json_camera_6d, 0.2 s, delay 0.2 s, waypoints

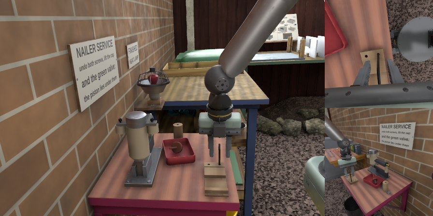R 167 130 765, 9 90 42, 97 0 -22, 35. Camera 441, -6 -95 -32
{"arm": {"position": [0.167, 0.130, 0.765], "rotation": [0.202, -0.431, 0.880, 0.975, 0.002, -0.223], "gripper": 0.035}}

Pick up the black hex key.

{"arm": {"position": [0.168, 0.135, 0.767], "rotation": [0.203, -0.431, 0.879, 0.975, 0.005, -0.223], "gripper": 0.035}}
